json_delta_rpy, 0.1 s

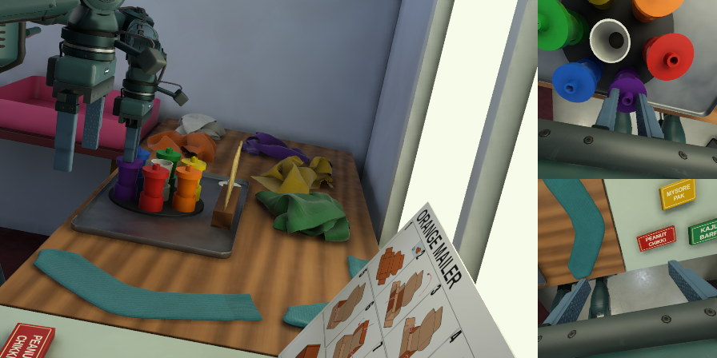R 377 -381 1032, 0 0 -100, 0 -100 0, 110. L 343 169 885, 0 0 -100, 1 -100 0, 25. Base. Camera 610 -1281 1292, 2 96 -27, 98 4 18

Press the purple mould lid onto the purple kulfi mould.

{"left": {"position": {"x": -0.6, "y": -0.4, "z": 9.2}, "grip": 0.24}}
